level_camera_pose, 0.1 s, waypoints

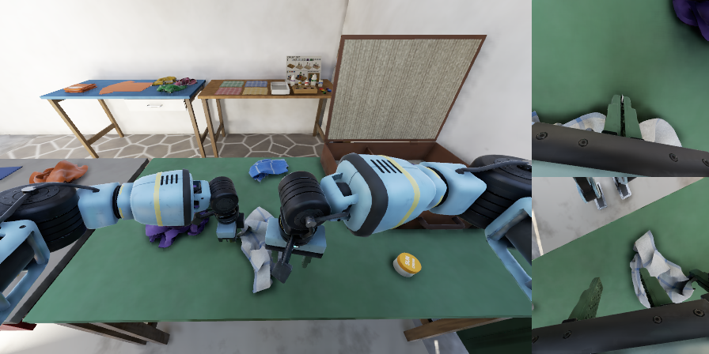R 57 421 185, 0 100 -1, -99 0 17, 57. L -108 540 307, 1 100 -1, -1 1 100, 2. Base. Head 0 41. Camera 1375, 0 66 75, 100 0 0
R514605296500600499401500517057 L473635327501600499499501600002 B500500500 E500500

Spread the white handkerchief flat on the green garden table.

R510610296500600499403500524057 L471630327500600500499500600002 B499500500 E500505
